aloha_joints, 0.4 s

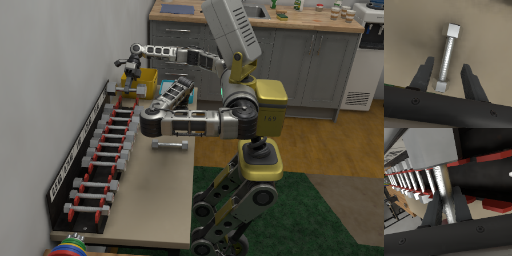R joints 74 58 -69 61 124 -83 3, 539 -331 127, 14 70 -70, -1 -71 -71, 19. L joints 87 4 -88 117 75 -98 113, 308 -48 100, 24 0 -97, 2 -100 0, 46. Torso joints 372. Base. Camera 223 1333 942, 0 -86 -52, -100 -3 5
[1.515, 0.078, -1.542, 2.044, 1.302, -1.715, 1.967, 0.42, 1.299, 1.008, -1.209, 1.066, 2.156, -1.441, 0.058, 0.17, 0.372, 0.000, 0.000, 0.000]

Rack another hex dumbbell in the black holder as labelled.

[1.418, 0.076, -1.667, 2.020, 1.158, -1.639, 1.983, 0.42, 1.245, 1.010, -1.204, 1.068, 2.153, -1.403, 0.020, 0.00, 0.373, 0.000, 0.000, 0.000]
